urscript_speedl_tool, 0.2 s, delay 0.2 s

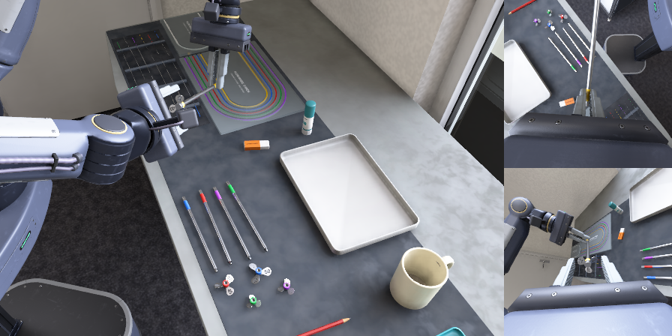R -119 491 569, 28 42 86, 37 78 -51, 50. L -67 561 729, -13 91 -40, -95 0 31, 7. Camera 777, 1 75 66, 100 -1 0

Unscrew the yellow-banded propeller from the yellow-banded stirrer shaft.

speedl(in_tool([0.000, 0.000, 0.000, 0.00, 0.00, 0.00]), a=5) # right
rq_move(186) # right
speedl(in_tool([0.000, 0.000, 0.000, 0.00, 0.00, 0.00]), a=5) # left
rq_move(255) # left
